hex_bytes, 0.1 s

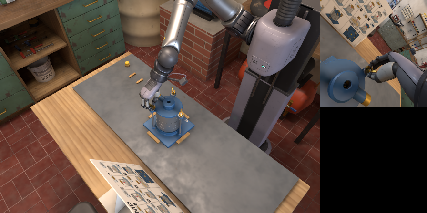R -52 722 579, 2 100 1, -77 2 -63, 6, tips 8 30 104, 20 49 104, 5 48 105, -8 36 47. Base. Camera 1755, -2 78 62, 100 3 0

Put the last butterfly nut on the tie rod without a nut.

8008008007F8802A58FFF800800800800800800800800800800800800800800800
